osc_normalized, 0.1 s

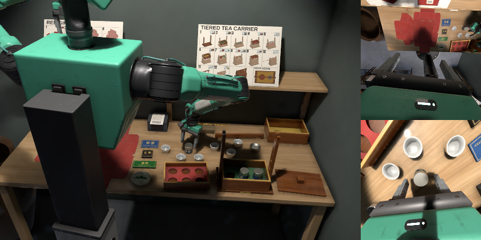R 561 -241 847, -10 10 -99, 35 93 6, 70. L 423 252 1457, 0 0 -100, 0 -100 0, 110. Base. Camera -752 -481 1868, 82 18 -55, 22 -98 1

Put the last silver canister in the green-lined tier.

[0.002, -0.004, -0.042, -0.015, 0.047, -0.003, -0.27, 0.000, 0.000, 0.000, 0.000, 0.000, 0.000, -1.00, 0.000, 0.000, 0.000]
